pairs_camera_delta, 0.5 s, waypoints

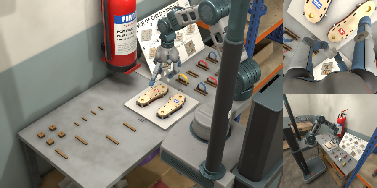R 115 -94 1938, 0 77 64, -74 -43 52, 29, tips 0 -21 156, 105 0 153, 0 27 157, -99 0 155. Base. Camera 1263, 0 -77 -63

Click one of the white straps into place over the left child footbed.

position x=-80 y=+60 z=-47 rotation rx=-0.3 ry=-0.2 rz=+0.0 grip=-15 thumb thumb_x=+0 thumb_y=+29 thumb_z=-19 index index_x=+5 index_y=+0 index_z=-3 middle middle_x=+0 middle_y=-48 middle_z=-37 ring ring_x=+2 ring_y=+0 ring_z=+1 | base forward=+0 left=+0 turn_left=+0.0
